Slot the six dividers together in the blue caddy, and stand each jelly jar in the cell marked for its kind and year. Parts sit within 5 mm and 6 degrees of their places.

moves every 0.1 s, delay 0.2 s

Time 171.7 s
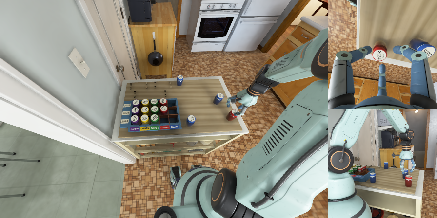C557 R606633338499600500519501598057t500464647i532518647m469518647e570513284 E496558

hold
hold
hold
hold
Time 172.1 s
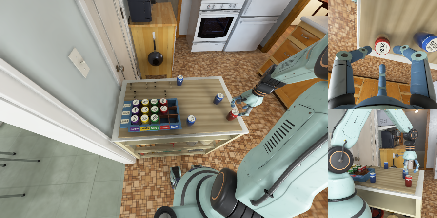C557 R609632338500600500519500598057t500464647i532518647m469518647e571513285 E496558

R499512499500500499500
R498524499t500505500i496497500m504498500
R499526500
R500520501t500505500i496498500m504498500
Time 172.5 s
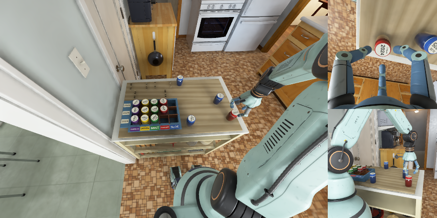C557 R609638338500600500519500598055t500464647i531518647m469518647e572515287 E496558

R500511500t500505500i496498500m504497500
Rt500505500i496498500m504497500
Rt500499500i499500500m504497500
Rt500501499i499499499m501499499
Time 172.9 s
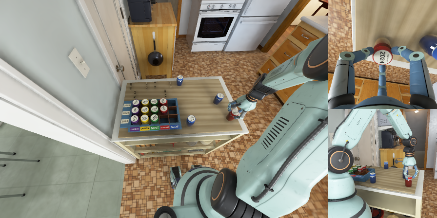C557 R609643338500600500519500598045t500470647i527516647m474515647e574517290 E496558

Rt500510497i489492496m511494496
Rt500519493i479487490m521489490
R500498500t500523491i473484486m527485486
R500487500
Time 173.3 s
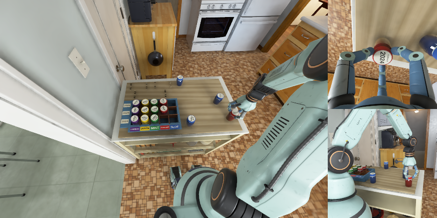C557 R609643338501600500519500598043t500471646i526515646m475514646e574517290 E496558

R499473501
R496459500
R492452499
R478457498
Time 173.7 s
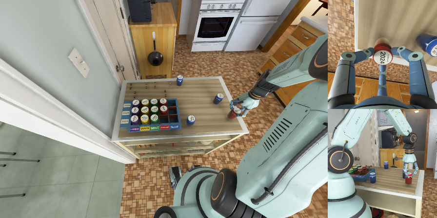C557 R608633338501600500519500598041t500472646i526515646m476514646e570513284 E496558

R464469497
R453482497
R449494496
R447499496
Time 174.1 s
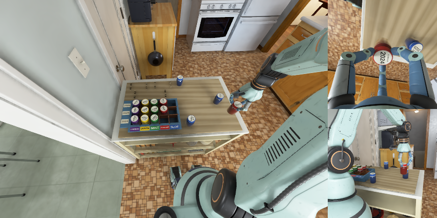C557 R594619337501600500519499598041t500472646i526515646m476514646e560506274 E496558

R447500496
R445500495
R447500495
R446500496
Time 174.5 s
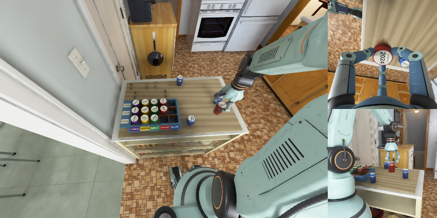C557 R571618334501600500519500598041t500472646i526515646m476514646e552503268 E496558

R447500496
R447500496
R446499496
R447500495i474484486m525484486
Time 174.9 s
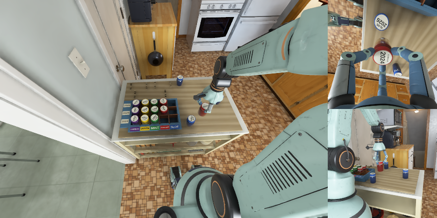C557 R547619332501600500519500598041t500472646i526515646m476514646e548502265 E496558

R446500495
R447500496
R447500496
R447501497
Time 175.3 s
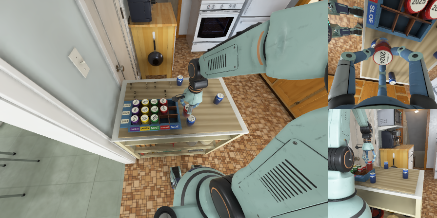C557 R527618330502600500519500598041t500472646i525515646m476514646e545502265 E496558

R447504496
R453511497
R464519497
R480519499
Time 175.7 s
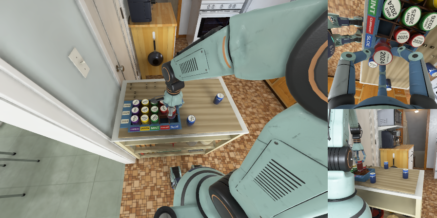C557 R502621328502600500519500598041t500472646i525515646m476514646e537504270 E496558

R494516500
R500509500
R501503500500500501500
hold
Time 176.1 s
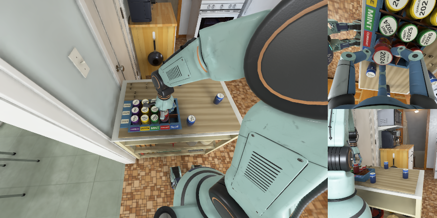C557 R497627328501600500519500598041t500472646i525515646m476514646e533507275 E496558

R500499500
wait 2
R500501500
R500504501499500500500
R500508501
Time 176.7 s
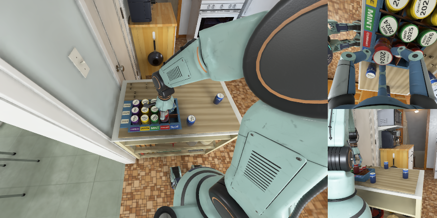C557 R497628328500600500519500598041t500472646i525515646m476514646e533507275 E496558

R500512500
R500517499
R500521500
R500519500
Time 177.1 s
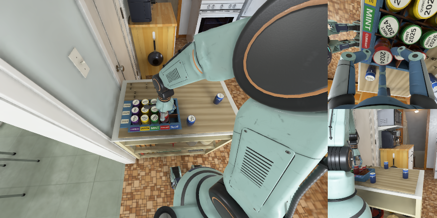C557 R497633328500600499519501598041t500472646i525515646m476514646e531509278 E496558

R500516500
R500510500
R500506500
hold
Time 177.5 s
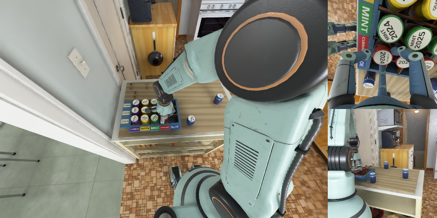C557 R497640328500600499519501598041t500472646i525515646m476514646e529512282 E496558

Ri475483486m524483486
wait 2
Rt500511496i487491495m513491495
Rt500501500i499500500m501500500
R501499500t500498500i502501500m498501500
R501496500t500496500i503502500m497502500
R505487500t500494500i505503500m494503500
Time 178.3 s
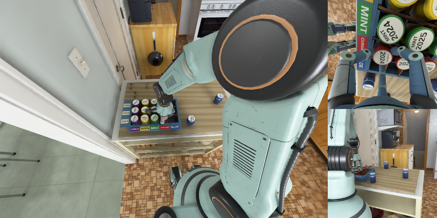C557 R497641328500600499519501598043t500471647i527516646m475515646e529512283 E496558

R512479500t500494500i505503500m494503500
R529481498t500496500i504502500m496502500
R546489498i501500500
R555495498
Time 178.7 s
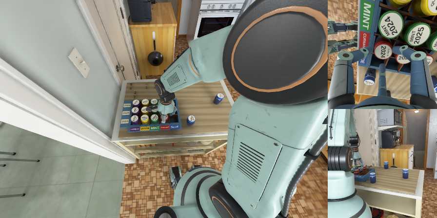C557 R501635328500600499519501598056t500464647i532519646m469518646e534508277 E496558

R557498498i499499500
R554500498
R551501498501500499500
R538500499
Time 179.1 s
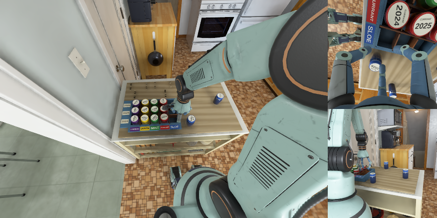C557 R524633327499600499519501598057t500463647i532518646m469518646e543505272 E496558

R524500500
R511500500
hold
R500500500
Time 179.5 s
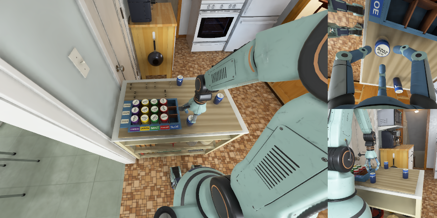C557 R538633327499600500519500598057t500463647i532518646m469518646e546504271 E496558

hold
hold
R500513501
R499524501t500505500i496498500m504498500
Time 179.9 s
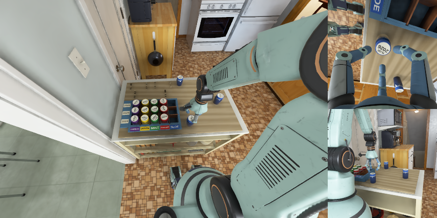C557 R539633327500600500519500598057t500463647i532518646m469518646e546504271 E496558

R499525501
R500520501t500505500i496498500m504498500
R500511500t500505500i496498500m504498500
Rt500505500i496498500m504498500
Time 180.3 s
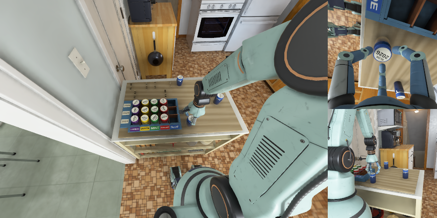C557 R539642327500600500519500598049t500468647i528516646m472516646e545508279 E496558

Rt500500499i496498500m504498500
Rt500499500i501500500m504497500
R500501500t500509497i490493496m509494496
Rt500519494i481488491m519489491
R500498500t500525490i472484486m526486486
